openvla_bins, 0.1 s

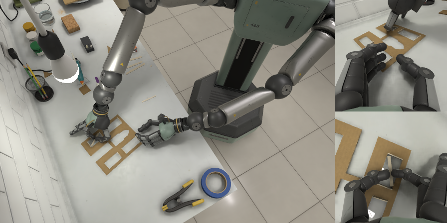R -308 118 1011, -31 77 55, -92 -40 4, 1, tips 0 -11 129, 23 94 137, 0 7 131, -23 95 136. L -108 92 995, -95 22 23, -3 -77 64, 20, tips 0 20 145, 23 -18 147, 0 -18 147, -23 -18 146. Camera 962, 1 -46 -89

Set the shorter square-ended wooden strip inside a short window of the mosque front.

128 128 128 128 128 128 10 128 127 128 128 127 129 128 129 128 128 128 128 128 128 128 128 128 128 40 128 128 128 128 128 128 128 128 128 128 128 128
